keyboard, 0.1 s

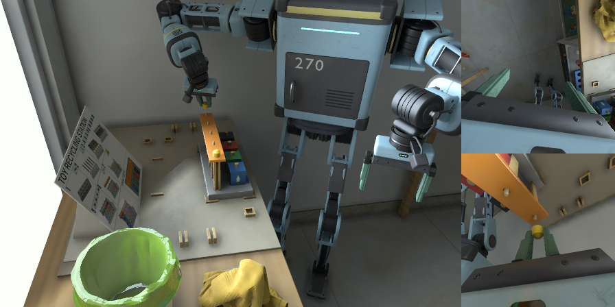R -91 553 1220, 11 86 49, -97 0 23, 21. L 367 503 641, 0 100 0, -94 0 35, 110. Base. Camera 771, 0 54 84, 100 -1 0

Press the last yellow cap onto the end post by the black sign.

R> x21
